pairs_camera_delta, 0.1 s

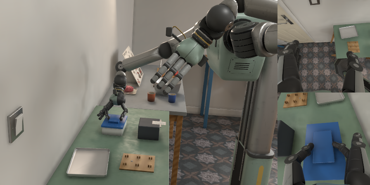R -132 136 1790, -11 88 -47, -99 -7 9, 49, tips 0 -37 144, 23 85 143, 0 31 146, -23 84 143. L 76 -37 969, -64 72 27, 19 -19 96, 126, tips 0 76 145, 23 -74 147, 0 -74 147, -23 -74 147. Base. Camera 754, 5 -95 -31

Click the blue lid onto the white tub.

R: position x=-2 y=+1 z=+1 rotation rx=+0.2 ry=+0.1 rz=+0.2 grip=+1 thumb thumb_x=+0 thumb_y=+0 thumb_z=+0 index index_x=+0 index_y=+1 index_z=-1 middle middle_x=+0 middle_y=+0 middle_z=+0 ring ring_x=+0 ring_y=+0 ring_z=+0 | L: position x=-1 y=+0 z=+1 | base forward=+0 left=+0 turn_left=+0.0
